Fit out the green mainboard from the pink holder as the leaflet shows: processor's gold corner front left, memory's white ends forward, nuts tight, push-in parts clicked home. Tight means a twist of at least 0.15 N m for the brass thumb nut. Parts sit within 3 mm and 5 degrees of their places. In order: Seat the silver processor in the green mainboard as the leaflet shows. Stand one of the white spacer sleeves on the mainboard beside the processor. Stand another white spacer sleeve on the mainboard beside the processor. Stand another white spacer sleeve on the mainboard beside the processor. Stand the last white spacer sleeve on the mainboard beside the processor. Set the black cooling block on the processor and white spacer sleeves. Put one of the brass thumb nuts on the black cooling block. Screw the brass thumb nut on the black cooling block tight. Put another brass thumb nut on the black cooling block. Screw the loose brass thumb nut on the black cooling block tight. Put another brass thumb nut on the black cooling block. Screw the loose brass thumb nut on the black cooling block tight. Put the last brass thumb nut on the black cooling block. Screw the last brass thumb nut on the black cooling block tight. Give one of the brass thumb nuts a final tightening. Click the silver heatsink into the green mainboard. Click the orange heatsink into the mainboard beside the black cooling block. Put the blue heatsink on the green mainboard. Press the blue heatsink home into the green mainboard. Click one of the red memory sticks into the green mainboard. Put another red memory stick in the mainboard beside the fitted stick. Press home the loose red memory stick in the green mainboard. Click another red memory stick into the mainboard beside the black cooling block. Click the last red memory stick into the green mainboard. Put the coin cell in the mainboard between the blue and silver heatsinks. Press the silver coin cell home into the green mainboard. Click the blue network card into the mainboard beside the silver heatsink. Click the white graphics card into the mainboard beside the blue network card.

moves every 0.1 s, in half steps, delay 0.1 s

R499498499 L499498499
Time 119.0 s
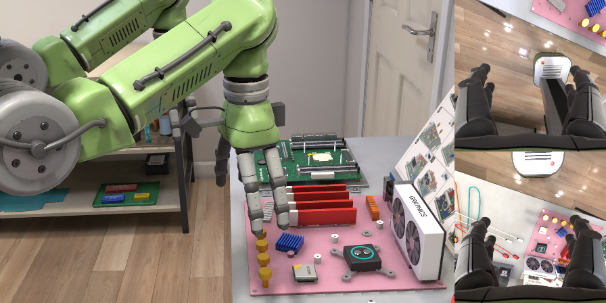C524 R504596417500600500467500594126t518426647i518574647m482574647r482426647e448549368 L471595500500600500533500406126t518574647i518426647m482426647r482574647e411557457

hold
Re500498500 Le503512503
hold
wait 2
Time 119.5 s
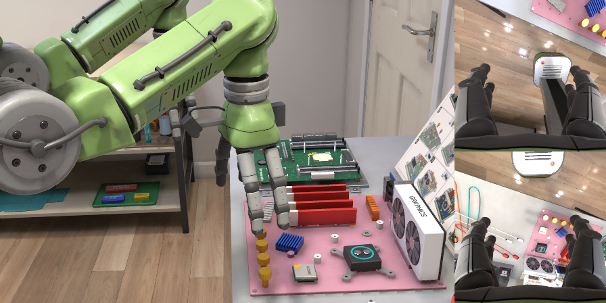C524 R504595417500600500467500594126t518426647i518574647m482574647r482426647e448548368 L471595500500600500533500406126t518574647i518426647m482426647r482574647e412558458

hold
B500501500
B501505498
B503511496
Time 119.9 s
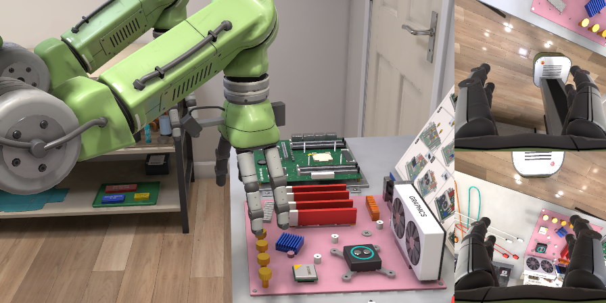C524 R504595418500600500467500594126t518426647i518574647m482574647r482426647e448548368 L471595500500600500533500406126t518574647i518426647m482426647r482574647e412558458

B505517493
B507524490
R498500507 B509530488
B511536486
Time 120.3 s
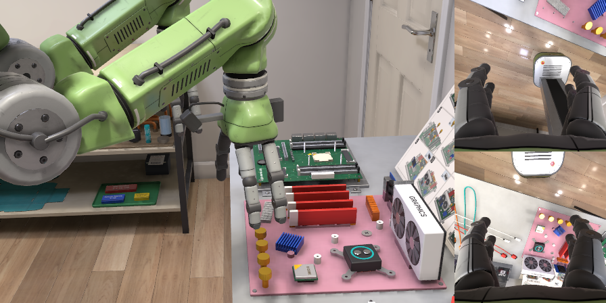C524 R504595423500600500469500595126t518426647i518574647m482574647r482426647e447548374 L473595506500600500531500405126t518574647i518426647m482426647r482574647e412558464

L498502504 B513542483
R499500501 B514547481
B515551479
B517555478
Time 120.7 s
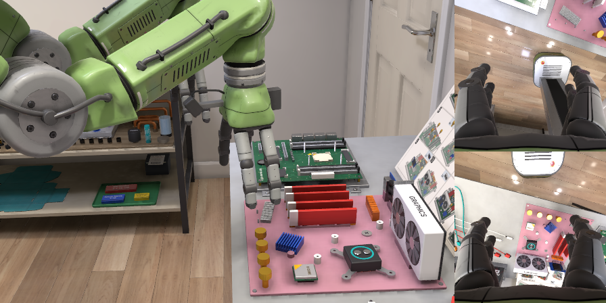C524 R504596437500600500474500597126t518426647i518574647m482574647r482426647e445548389 L477595522500600500526500403126t518574647i518426647m482426647r482574647e415558482

B518559476
B519562475
B520565474
B521566473
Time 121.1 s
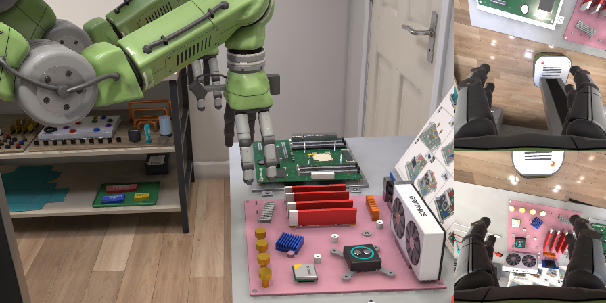C524 R506595456500600500481500598126t518426647i518574647m482574647r482426647e443548412 L484595542500600500519500402126t518574647i518426647m482426647r482574647e419558506

B521568472
B521568472
B521568473
B520567473
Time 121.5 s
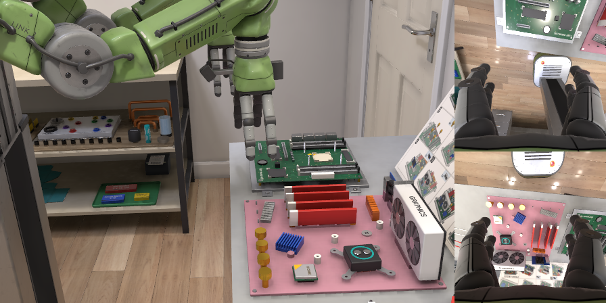C524 R509595478500600500489500599126t518426647i518574647m482574647r482426647e443548438 L495596566500600500511500401126t518574647i518426647m482426647r482574647e427558534

B520565474
B519563474
B519561475
B518558476
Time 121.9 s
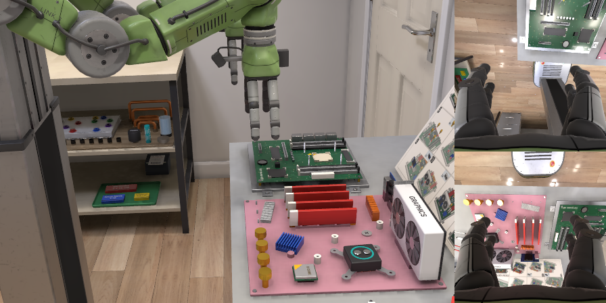C524 R514595498500600500496500600126t518426647i518574647m482574647r482426647e445548464 L506596587500600500504500400126t518574647i518426647m482426647r482574647e436558560

B517554479
B515550480
B513544482
B511538484
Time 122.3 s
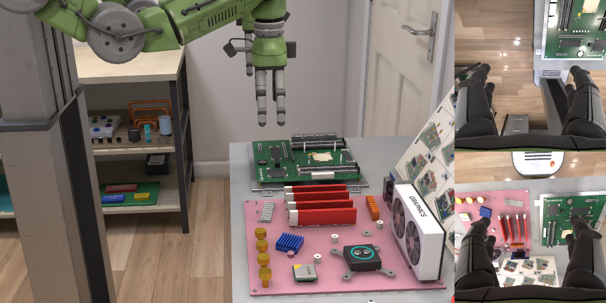C524 R519596516500600500503500600126t518426647i518574647m482574647r482426647e449548489 L518596605500600500497500400126t518574647i518426647m482426647r482574647e447558586

B510533487
B508528489
B506521492
B504514494
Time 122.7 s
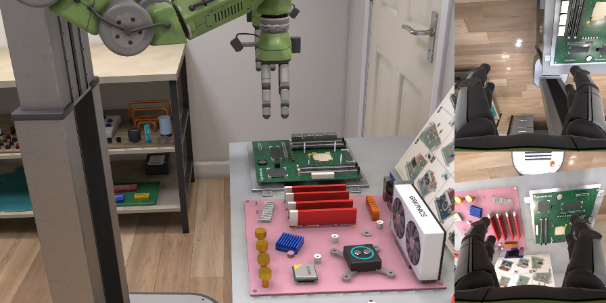C524 R522596525500600500506500600126t518426647i518574647m482574647r482426647e451548500 L524596613500600500494500400126t518574647i518426647m482426647r482574647e453558597

B502508497
hold
hold
hold
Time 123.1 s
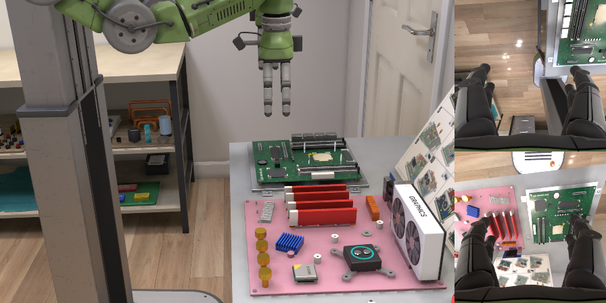C524 R523596526500600500507500600126t518426647i518574647m482574647r482426647e451548502 L525596615500600500493500400126t518574647i518426647m482426647r482574647e453558599

hold
hold
hold
R499504501 L499504501
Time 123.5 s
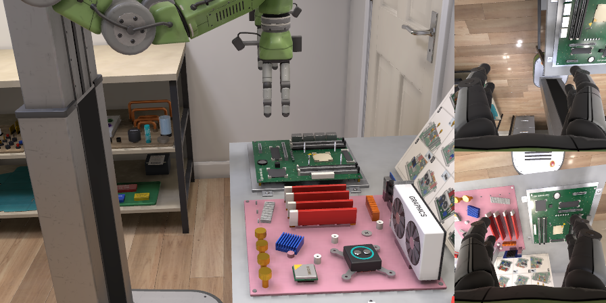C524 R523596526500600500507500600126t518426647i518574647m482574647r482426647e451548502 L525595614500600500493500400126t518574647i518426647m482426647r482574647e454558599

R497516500e500518500 L497516500e500518500
R497534497e500534500 L497534497e500534500
R497546497e500544500 L499544499e500546500
R499546499e500546500 L499544499e500546500
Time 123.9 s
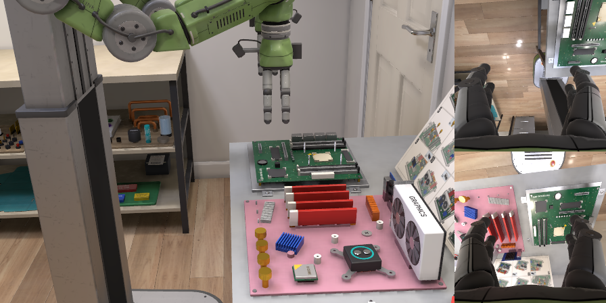C524 R523601526500600500507500600126t518426647i518574647m482574647r482426647e451552502 L525601614500600500493500400126t518574647i518426647m482426647r482574647e453562599

R499538501e500544500 L499538501e500542500
R499522501e500528500 L497522500e500526500
hold
hold
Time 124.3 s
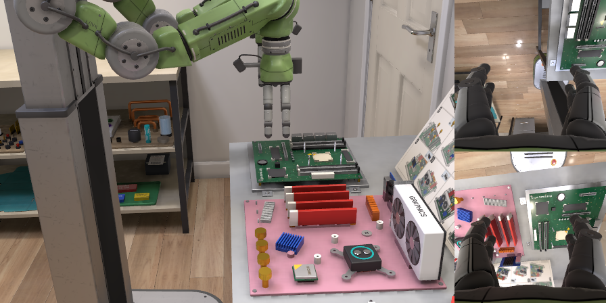C524 R523607526500600500507500600126t518426647i518574647m482574647r482426647e451560502 L525607615500600500493500400126t518574647i518426647m482426647r482574647e454570599

hold
hold
R499500499 L500500500
R502502490t500506500i500494500m500494500r500506500 L506500503
R504504480t500512500i500489500m500489500r500511500 L508500506500498500500
